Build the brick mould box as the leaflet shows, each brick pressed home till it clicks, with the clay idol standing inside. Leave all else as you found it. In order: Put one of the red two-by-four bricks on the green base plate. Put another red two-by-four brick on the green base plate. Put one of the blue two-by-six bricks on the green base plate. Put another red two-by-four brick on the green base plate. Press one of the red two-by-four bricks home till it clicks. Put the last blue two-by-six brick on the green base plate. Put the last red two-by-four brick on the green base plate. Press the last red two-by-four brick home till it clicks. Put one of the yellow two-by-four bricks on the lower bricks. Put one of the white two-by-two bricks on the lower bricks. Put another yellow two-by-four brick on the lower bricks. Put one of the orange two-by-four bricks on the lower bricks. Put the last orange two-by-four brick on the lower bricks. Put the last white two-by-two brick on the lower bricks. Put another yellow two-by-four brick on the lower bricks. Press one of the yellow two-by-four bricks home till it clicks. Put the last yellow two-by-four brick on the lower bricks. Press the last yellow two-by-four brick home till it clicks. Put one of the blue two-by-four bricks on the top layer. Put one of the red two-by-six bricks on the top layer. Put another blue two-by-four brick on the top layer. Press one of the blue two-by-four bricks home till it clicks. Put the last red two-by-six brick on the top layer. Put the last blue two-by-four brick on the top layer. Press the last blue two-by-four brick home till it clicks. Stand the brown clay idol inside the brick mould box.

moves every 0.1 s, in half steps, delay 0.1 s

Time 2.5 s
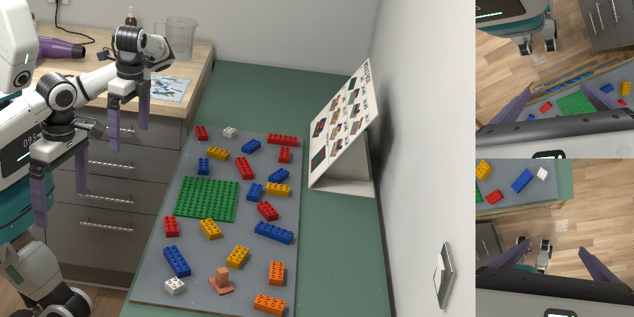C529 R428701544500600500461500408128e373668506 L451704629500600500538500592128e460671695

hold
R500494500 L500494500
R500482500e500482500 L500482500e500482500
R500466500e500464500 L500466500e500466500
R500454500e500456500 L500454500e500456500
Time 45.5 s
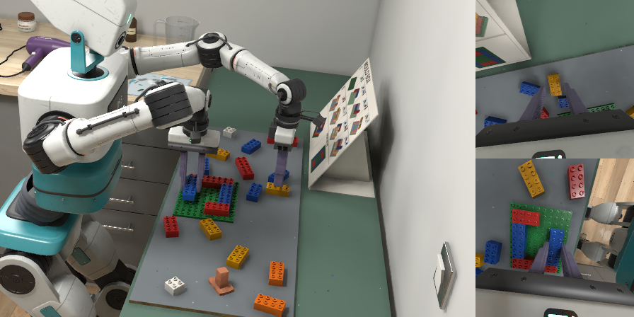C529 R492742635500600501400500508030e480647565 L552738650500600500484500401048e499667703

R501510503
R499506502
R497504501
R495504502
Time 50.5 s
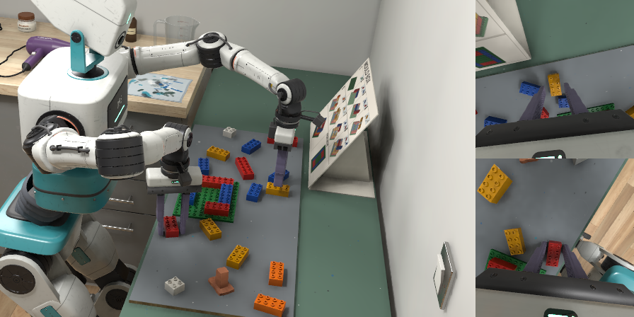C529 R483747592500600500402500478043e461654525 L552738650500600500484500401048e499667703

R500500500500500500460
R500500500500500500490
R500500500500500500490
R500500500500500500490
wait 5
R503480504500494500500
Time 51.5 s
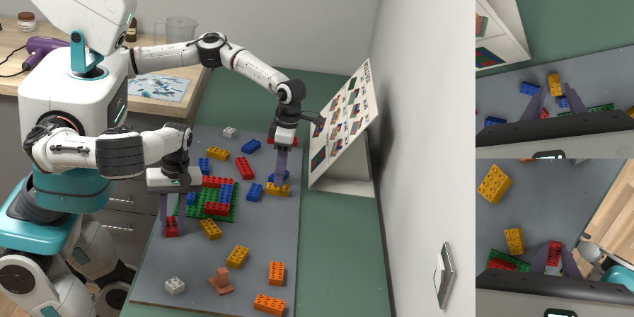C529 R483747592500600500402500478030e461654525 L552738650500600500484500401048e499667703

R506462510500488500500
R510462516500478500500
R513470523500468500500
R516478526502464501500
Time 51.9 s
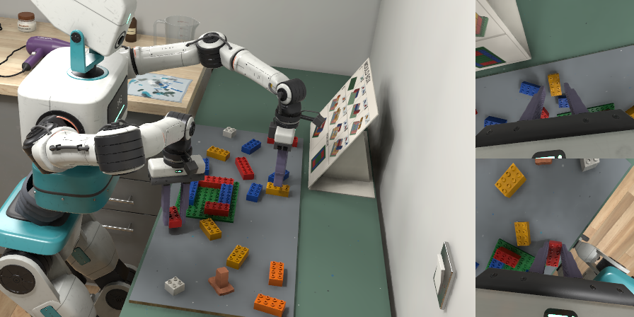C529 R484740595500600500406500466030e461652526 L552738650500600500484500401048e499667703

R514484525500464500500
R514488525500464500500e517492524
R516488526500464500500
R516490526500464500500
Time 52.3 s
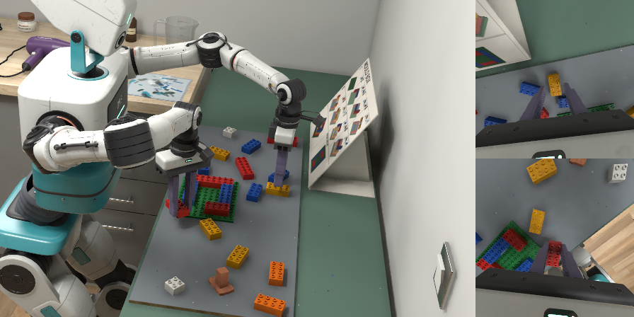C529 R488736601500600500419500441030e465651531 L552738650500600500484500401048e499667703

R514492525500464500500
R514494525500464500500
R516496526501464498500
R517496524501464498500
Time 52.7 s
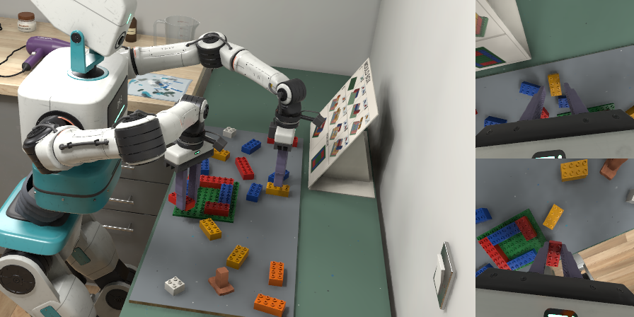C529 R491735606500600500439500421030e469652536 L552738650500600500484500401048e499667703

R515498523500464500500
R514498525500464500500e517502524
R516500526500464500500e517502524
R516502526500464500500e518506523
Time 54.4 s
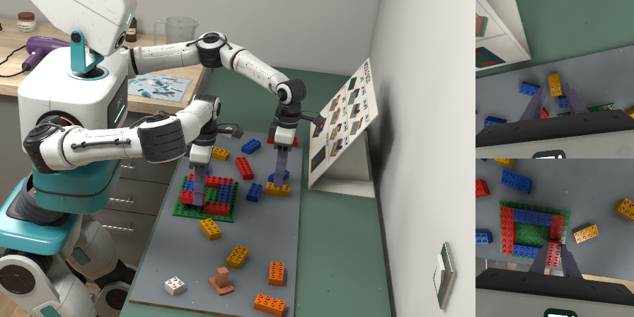C529 R498739618500600500492500400030e479657547 L552738650500600500484500401048e499667703

R502524501
R502520501
R502514501
R503510504
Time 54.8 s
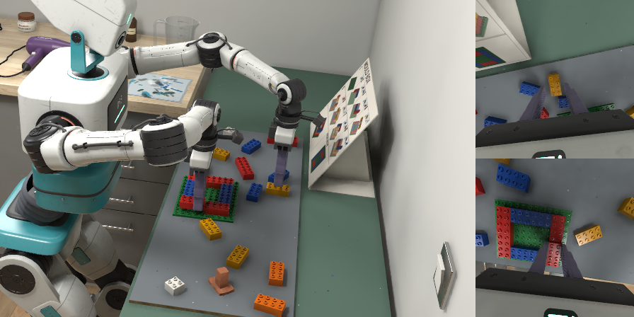C529 R498743618500600500492500400030e480659547 L552738650500600500484500401048e499667703

R501510503
R500510500
R500510500502500501500
hold
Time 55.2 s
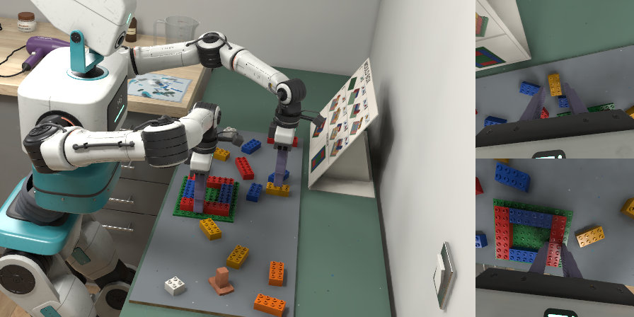C529 R498745619500600500493500400030e481660548 L552738650500600500484500401048e499667703

hold
hold
R500500500
hold
hold
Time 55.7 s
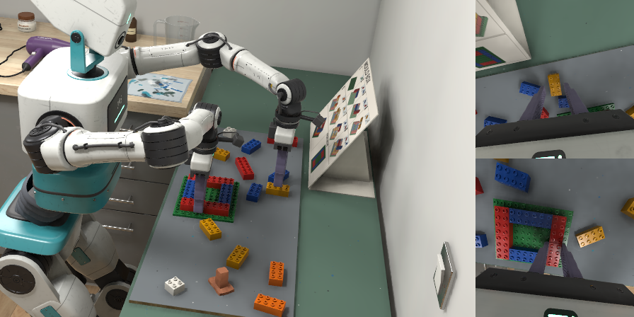C529 R498745619500600500493500400030e481660548 L552738650500600500484500401048e499667703

hold
R502500501500500500510
R500500500500500500508
hold
R500500500
R500492500
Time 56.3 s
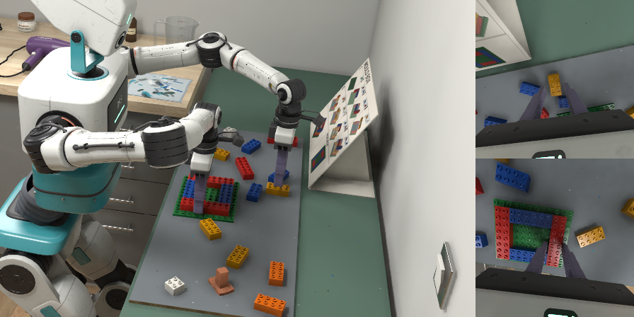C529 R499745619500600500493500400040e481660548 L552738650500600500484500401048e499667703

R498470499
R491460491
R477476470
R470500462
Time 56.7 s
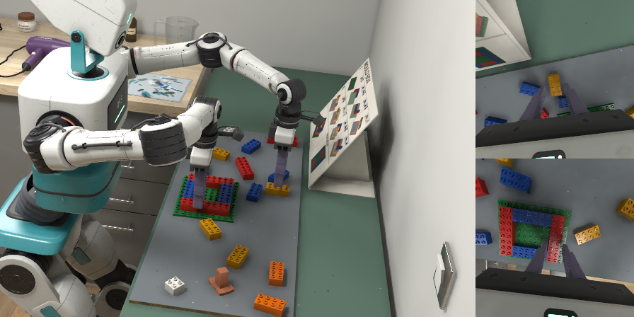C529 R497739617500600500492500400038e478657544 L552738650500600500484500401048e499667703

R482514477
R495520493
R500524500
R500530500
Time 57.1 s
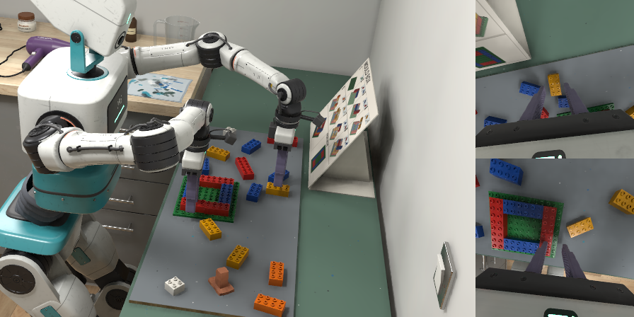C529 R494740613500600501493501400038e476659540 L552738650500600500484500401048e499667703

R501528498
hold
hold
R501506498 L503528499500498500496
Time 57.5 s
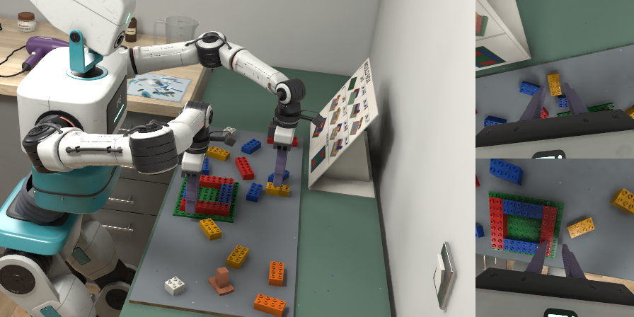C529 R494741613500600502493502400038e476659540 L552738650500600500484500401048e499667703

R501490498e499484511 L503550499500498500491
R500486500 L502542501
L498520499
L498510499
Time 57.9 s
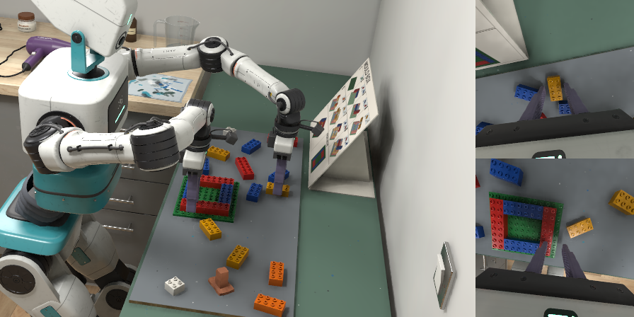C529 R494740613499600501493501400038e476657541 L552746650500600500485500401047e500671703

L500504500
hold
L500500500500500500461
hold
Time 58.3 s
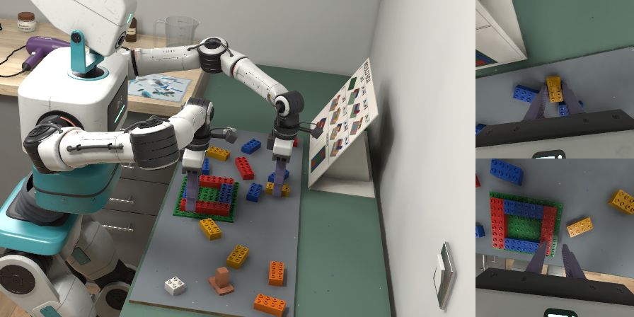C529 R494739613500600500493500400038e476657541 L552747650500600500485500401039e500671704

hold
hold
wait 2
R499490479500506500510 L497478496500506500500
R497482458500512500500 L490458493500512500500
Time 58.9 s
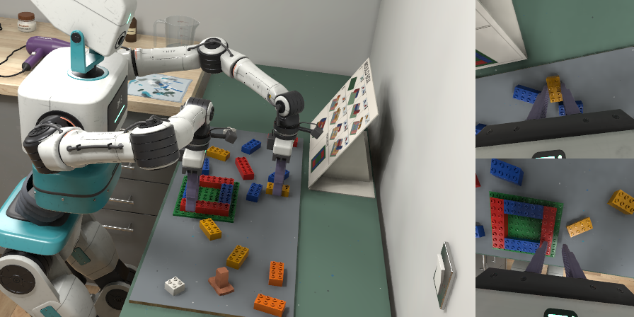C529 R494739612499600500492500400038e476657541 L552747650500600500484500401030e500671703

R495484435500518500500 L481454485500520500500
R496488417500524500500 L474462480502528501500
R496490408500526500500 L471470478502534501500
R495494405498526499500e434510432 L468476475499536502500
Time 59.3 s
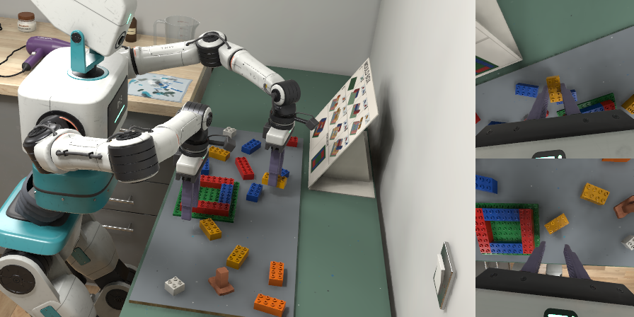C529 R493735597500600501477501403048e467658529 L548737646500600500467501406030e499667703

R494496402497528501500e432514440 L467482476499536502500
R494498402499528502500e428522443 L469484477500534500500
R494500402499528502500 L470486475500534500500
R494500402497526501500 L469488477500536500500
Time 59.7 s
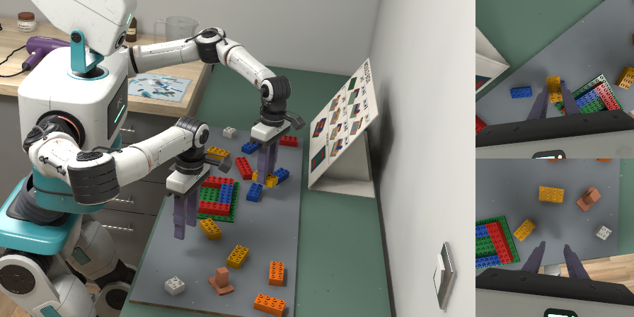C529 R492735575500600501457501410048e451662514 L541733641501600500442500418030e498664703

R496502403498526499500 L469492477499536502500
R495506405498528499500 L469492477499534502500
R495508410497526501500 L469494477500534500500
R497510419497522501500 L469494477500534500500
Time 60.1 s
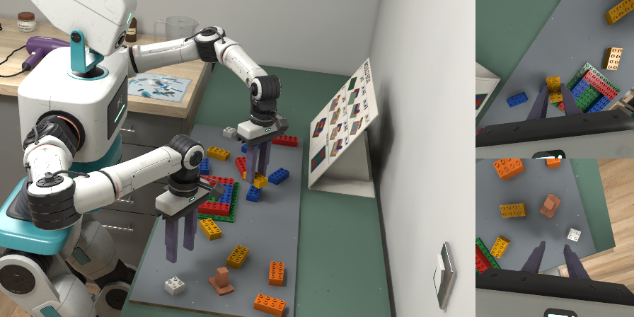C529 R490735554500600501439501421048e435670505 L534731636500600500422500437030e498663702

R498514438497516501500 L470496475501534503500
R499514459498512499500 L470498475501536503500
R499510479 L469500477500536500500
L469500477498534499500
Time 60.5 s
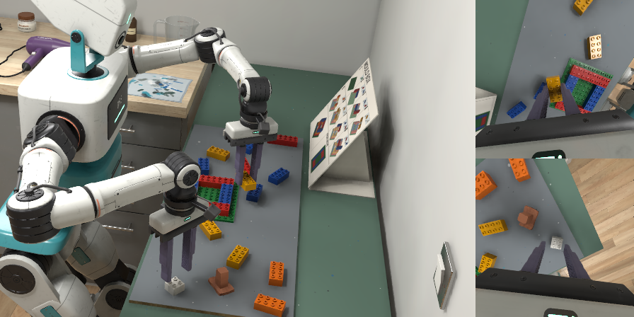C529 R490738542500600501430501429048e426676502 L527730630500600500408500461030e498663700

L469502477500534500500
L469506477500536500500
L470510475500536500500
L470512475499534502500
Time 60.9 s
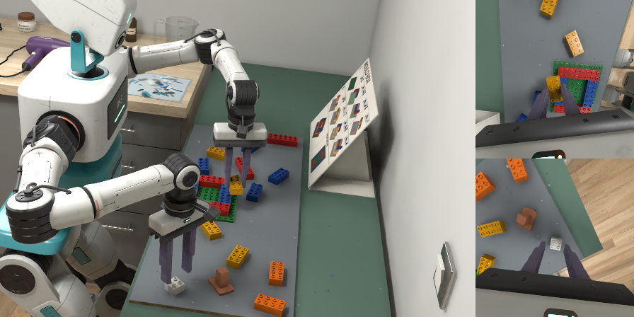C529 R490738542500600500430500428048e426676502 L520731625500600500401500487030e498663698

L473522479499528502500
L481530485500522500500
L490526493500512500500
L496518498
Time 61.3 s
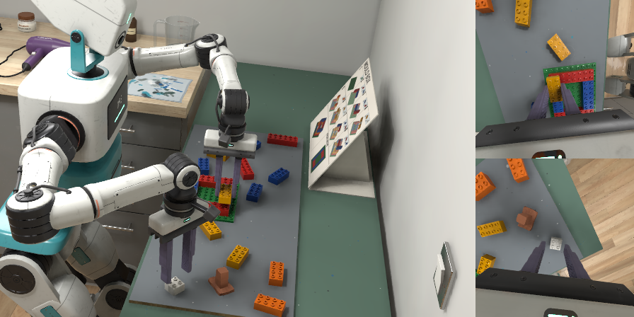C529 R490738542500600500430500428048e426676502 L515736621500600500400500507030e499665695

L500510500
L500504500500500500500
hold
hold
hold
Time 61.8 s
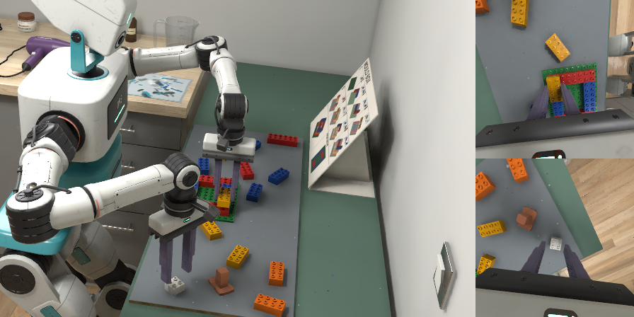C529 R490738542500600500430500428048e426676502 L515738621500600500400500507030e499667695

L499506502
L499512502500502500500
L501510503
L501504503
L499504502
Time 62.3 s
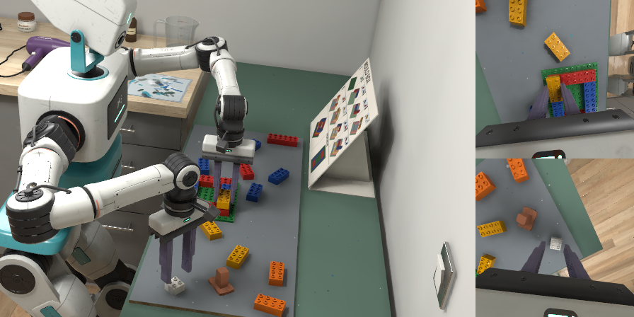C529 R490738542500600500430500428048e426676502 L514739621500600500400500508030e499667695

L498504499
hold
L501504498500500500500
L503506499
Le498494499
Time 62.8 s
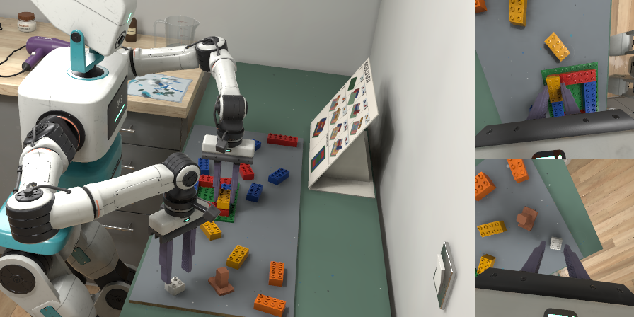C529 R490738542500600500430500428048e426676502 L515739621500600500400500508030e499667695

L501504503
hold
L499508502
hold
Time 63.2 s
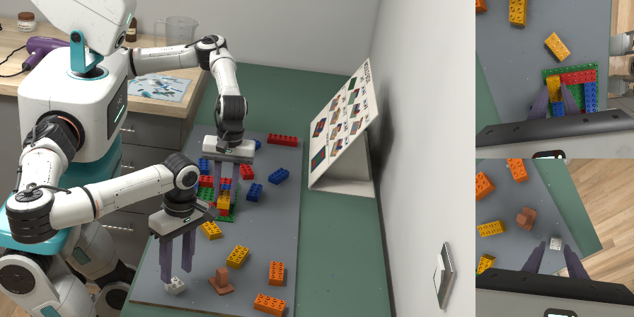C529 R490738542500600500430500428048e426676502 L515740621500600500400500508030e499666695

L500510500
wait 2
L500516500
L499522502
L499526502
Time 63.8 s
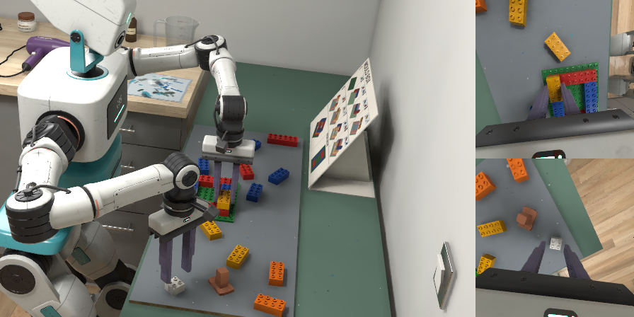C529 R490738542501600500430500428048e426676502 L515740621501600499400501508030e499667695

L499530502
hold
hold
R500526496499502502500 L499514502
R499548493499504502495 L499504502502500501511
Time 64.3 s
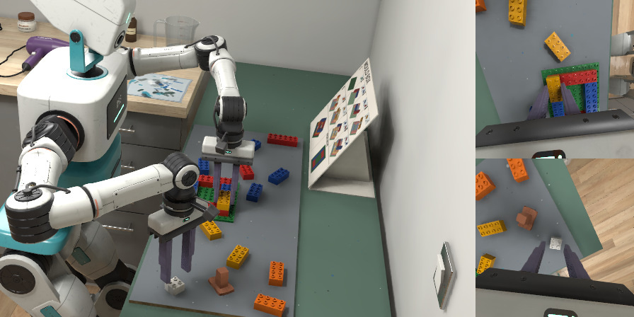C529 R490738542501600500430500428048e426676502 L515740621501600499400501508030e499667695

R500542496 L499502502
R498524499
hold
R500502500
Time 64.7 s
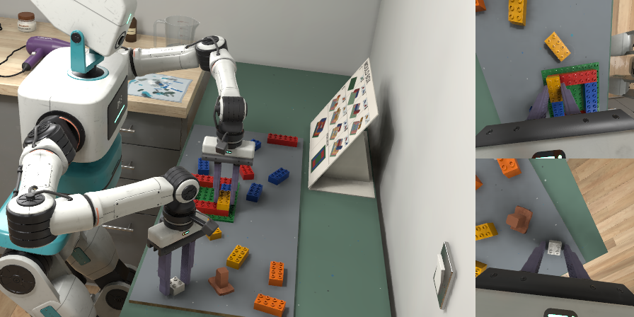C529 R489747541500600500429500430048e425679501 L515740621500600500400500508030e499667695

hold
R500500500500500500460
R500500500500500500460
R500500500500500500490
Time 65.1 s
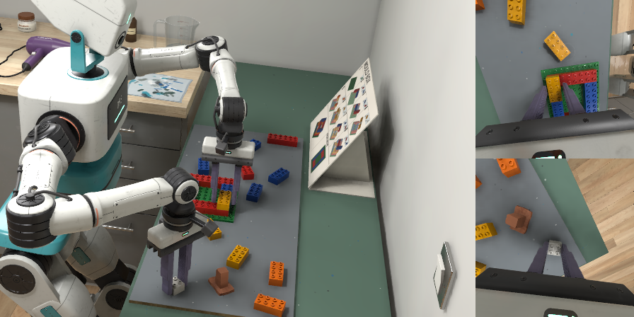C529 R489747541500600500429500430030e425679501 L514741622500600500400500508041e499667695

R500500500500500500490
R500500500500500500490
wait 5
R503480508500502500500e502484501 L500476504500498500507
R505460521500506500500e515474506 L499456515500492500500
R512452547500512500500 L497460541500480500500
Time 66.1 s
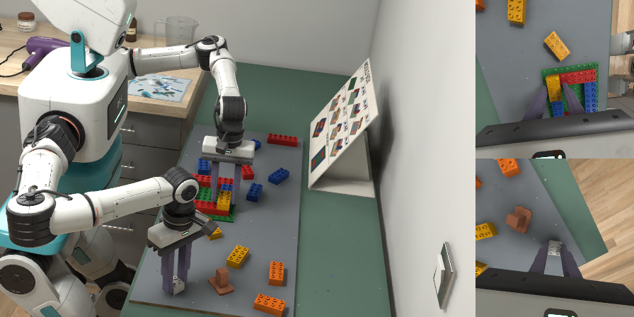C529 R490745541500600500428500430030e426677502 L514739622500600500400500508041e499666695

R520458571502518501500 L496474565500468500500
R527466588500522500500 L495486576499464502500
R527472592500524500500 L494490578500464500500
R526478594502526501500 L494494578500462500500
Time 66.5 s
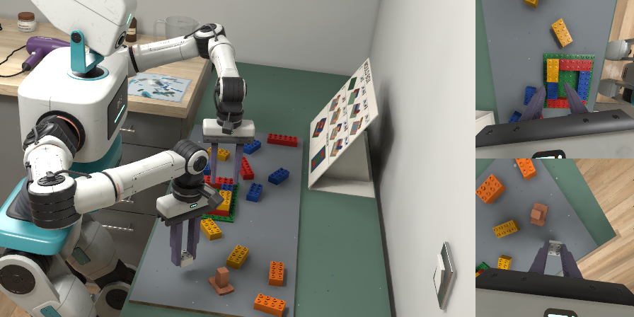C529 R494736555500600499420500440030e438669506 L513732634500600500401500487048e497662708

R527484595503526499500e571454550 L495496576502462501500
R527486595501526498500 L495500576501464503500
R527488595501526498500 L494500578501464503500
R527490597503524499500 L494502578502462501500
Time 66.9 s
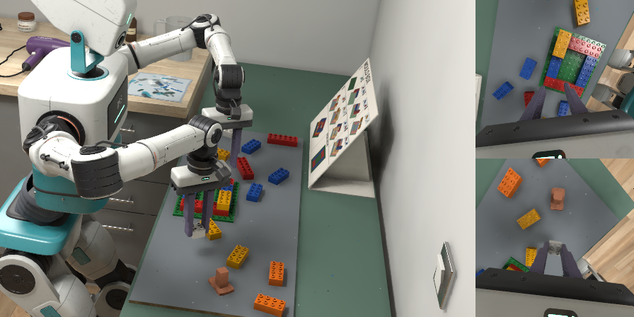C529 R499732576500600499410499457030e454658517 L512731651500600499409500459048e493661724

R527492595503524499500 L493504575502462501500e467500564
R527494595503526499500 L493504575500464500500e463502564
R527496595501526498500 L495506576500464500500e459504562
R528496598501526498500 L494508578502462501500
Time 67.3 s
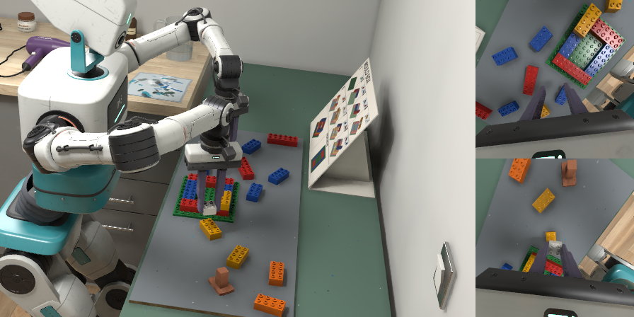C529 R505730598499600500403499476030e469653533 L511732668500600499424500435048e485661740

R529498596501524498500e541486586 L494510578502462501500
R527502595501524498500e536490588 L496514574502466501500
R527504592501524498500e531498588 L495518567502468501500
R523510582503522499500e526504576 L497522550500474500500
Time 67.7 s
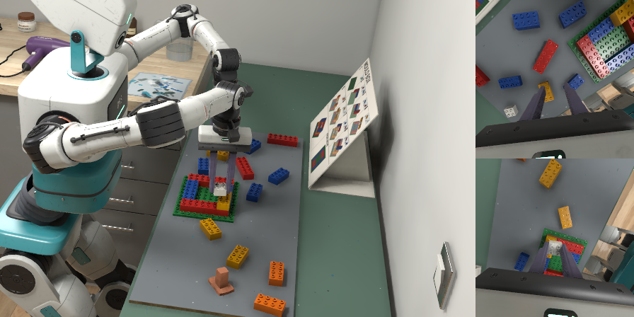C529 R512729619500600499400500495030e479650553 L509734685500600500446500416048e475665752

R519516564503518499500 L496524534500484500500
R509516534 L498514517502492501500
R504514509 L500504504
R501508498
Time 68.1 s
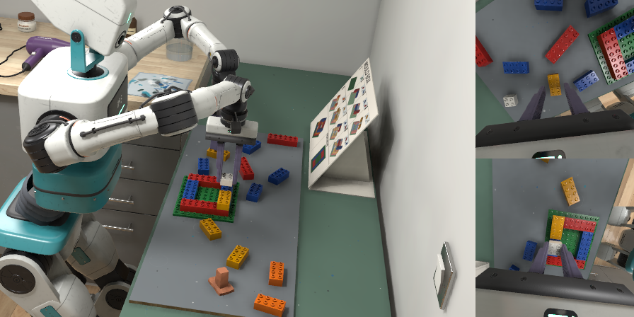C529 R515732633500600500400500508030e483652567 L509738694500600500458500409048e470668758

R501504498500500500500
hold
R500500500
hold
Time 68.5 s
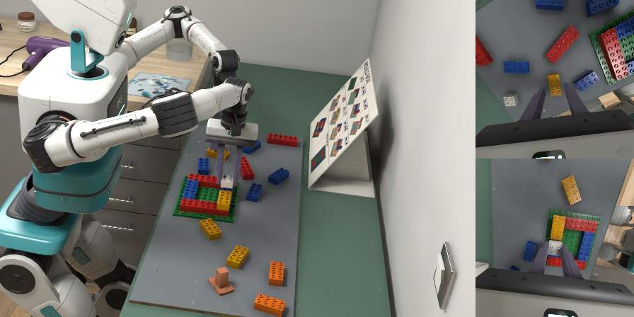C529 R516733633500600500400500508030e483652567 L509738694500600500458500409048e470668758

hold
R500512500
R502522501
R502524501
R500520500
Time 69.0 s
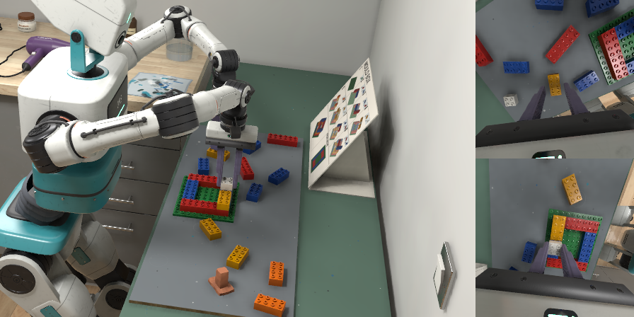C529 R516736633500600500400500508030e484653567 L509738694500600500458500409048e470668758

R499516497
R499510497
R498506499
hold
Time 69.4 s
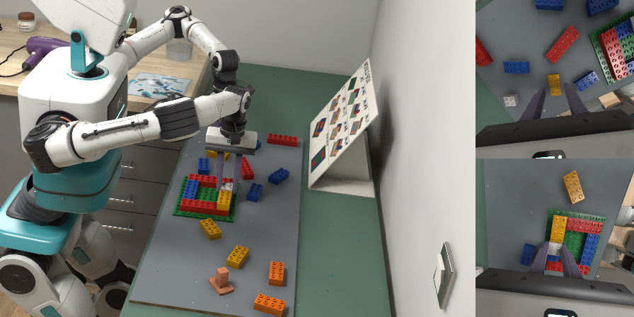C529 R516739633500600500400500508030e485655567 L509738694500600500458500409048e470668758

R496504500
hold
R498506499
R500506500
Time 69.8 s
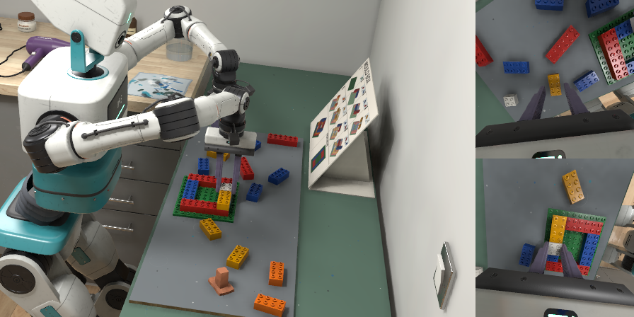C529 R515740633500600500400500508030e485655567 L509738694500600500458500409048e470668758

hold
R500508500
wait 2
R500510500
R500512500
R500516500
R500518500
R500514500
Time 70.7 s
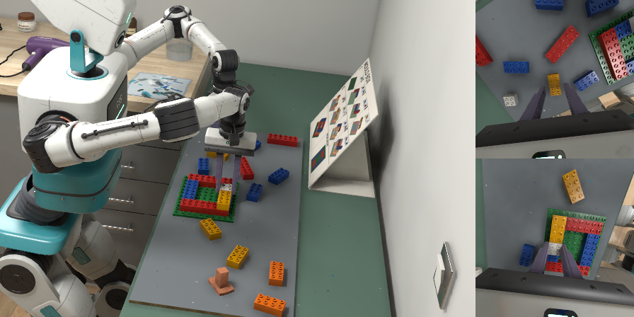C529 R515741633500600500400500508030e485655567 L509738694500600500458500409048e470668758

hold
hold
R500508500 L502526501
R500502500500500500511 L502548501500500500495
R500500500 L500542500
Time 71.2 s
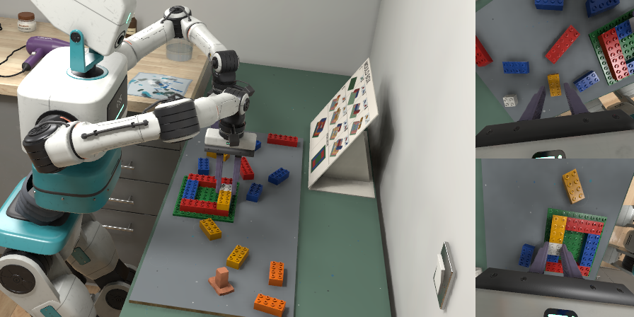C529 R515741633500600500400500508030e485656567 L509740693500600500458500409048e471668758

L501524498
hold
L500502500
L500500500498500499460
